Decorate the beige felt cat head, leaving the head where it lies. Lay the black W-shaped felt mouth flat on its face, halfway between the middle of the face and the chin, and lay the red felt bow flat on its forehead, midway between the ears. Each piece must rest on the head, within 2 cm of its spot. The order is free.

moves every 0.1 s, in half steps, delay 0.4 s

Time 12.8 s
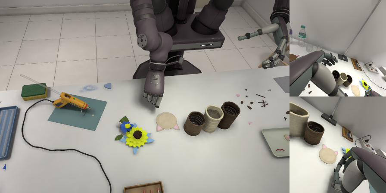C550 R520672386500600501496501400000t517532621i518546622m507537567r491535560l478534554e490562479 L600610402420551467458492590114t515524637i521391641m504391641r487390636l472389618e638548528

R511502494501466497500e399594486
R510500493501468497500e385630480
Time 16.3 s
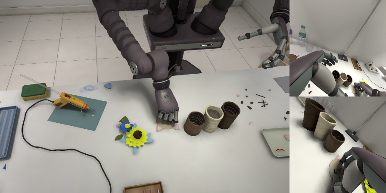C550 R531679374500600500545500411005t517526622i517558623m507535579r491532570l478532562e462602464 L600610402420551467458492590114t515524637i521391641m504391641r487390636l472389618e638548528

R481476594500536500500
R479492601500536500500
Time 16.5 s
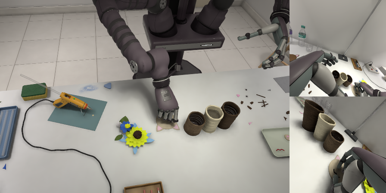C550 R531677375501600500543499410011t516522622i516561623m507535579r491532570l478532562e462600466 L600610402420551467458492590114t515524637i521391641m504391641r487390636l472389618e638548528

R479504601500536500500
R481518594500536500500e531432551
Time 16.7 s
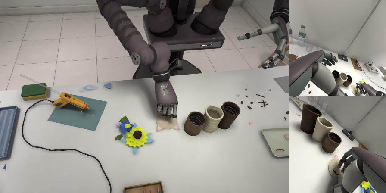C550 R530673379501600499535498407012t516521622i516562623m507535580r491532570l478532562e462593469 L600610402420551467458492590114t515524637i521391641m504391641r487390636l472389618e638548528

R486526582500534500500
R490536562500524500500
